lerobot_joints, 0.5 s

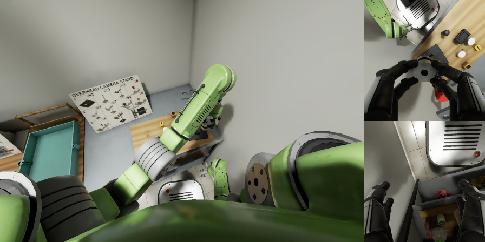R joints 21 -21 -2 82 161 69 50, 216 -250 647, 0 0 -100, 0 100 0, 126, tips 18 -74 147, 18 74 147, -18 74 147, -18 -74 147. L joints -50 7 86 25 106 164 30, 386 -167 1156, 0 -1 -100, 60 80 -1, 22, tips 19 20 146, 18 -19 145, -18 -19 145, -18 19 145. Torso joints 828. Base. Head -7 59. Camera 100 -11 1660, 51 -7 -85, -13 -99 0
{"right_j1.pos": 20.7, "right_j2.pos": -21.4, "right_j3.pos": -2.3, "right_j4.pos": 82.1, "right_j5.pos": 161.1, "right_j6.pos": 68.7, "right_j7.pos": 50.4, "right_grip.pos": 100, "right_thumb_x.pos": 18.4, "right_thumb_y.pos": -73.9, "right_thumb_z.pos": 146.7, "right_index_x.pos": 18.4, "right_index_y.pos": 73.7, "right_index_z.pos": 146.7, "right_middle_x.pos": -18.4, "right_middle_y.pos": 73.7, "right_middle_z.pos": 146.7, "right_ring_x.pos": -18.4, "right_ring_y.pos": -73.7, "right_ring_z.pos": 146.7, "left_j1.pos": -49.9, "left_j2.pos": 7.0, "left_j3.pos": 86.4, "left_j4.pos": 25.2, "left_j5.pos": 106.5, "left_j6.pos": 163.5, "left_j7.pos": 29.5, "left_grip.pos": 18, "left_thumb_x.pos": 18.6, "left_thumb_y.pos": 19.5, "left_thumb_z.pos": 145.5, "left_index_x.pos": 18.4, "left_index_y.pos": -18.9, "left_index_z.pos": 145.2, "left_middle_x.pos": -18.4, "left_middle_y.pos": -18.6, "left_middle_z.pos": 145.4, "left_ring_x.pos": -18.4, "left_ring_y.pos": 18.6, "left_ring_z.pos": 145.3, "t1.pos": 828.4, "forward.pos": 0.0, "left.pos": 0.0, "turn_left.pos": 0.0, "pan.pos": -7.3, "tilt.pos": 58.7}

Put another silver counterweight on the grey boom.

{"right_j1.pos": 20.7, "right_j2.pos": -21.1, "right_j3.pos": -2.5, "right_j4.pos": 81.5, "right_j5.pos": 161.3, "right_j6.pos": 68.2, "right_j7.pos": 50.6, "right_grip.pos": 100, "right_thumb_x.pos": 18.4, "right_thumb_y.pos": -73.8, "right_thumb_z.pos": 146.7, "right_index_x.pos": 18.4, "right_index_y.pos": 73.6, "right_index_z.pos": 146.7, "right_middle_x.pos": -18.4, "right_middle_y.pos": 73.6, "right_middle_z.pos": 146.7, "right_ring_x.pos": -18.4, "right_ring_y.pos": -73.6, "right_ring_z.pos": 146.7, "left_j1.pos": -49.9, "left_j2.pos": 5.6, "left_j3.pos": 84.7, "left_j4.pos": 27.2, "left_j5.pos": 110.3, "left_j6.pos": 159.5, "left_j7.pos": 33.3, "left_grip.pos": 6, "left_thumb_x.pos": 18.6, "left_thumb_y.pos": 6.8, "left_thumb_z.pos": 140.8, "left_index_x.pos": 20.4, "left_index_y.pos": -0.9, "left_index_z.pos": 138.2, "left_middle_x.pos": -16.4, "left_middle_y.pos": -0.6, "left_middle_z.pos": 138.4, "left_ring_x.pos": -16.4, "left_ring_y.pos": 0.6, "left_ring_z.pos": 138.3, "t1.pos": 830.6, "forward.pos": 0.1, "left.pos": -0.1, "turn_left.pos": 0.0, "pan.pos": -7.3, "tilt.pos": 58.7}
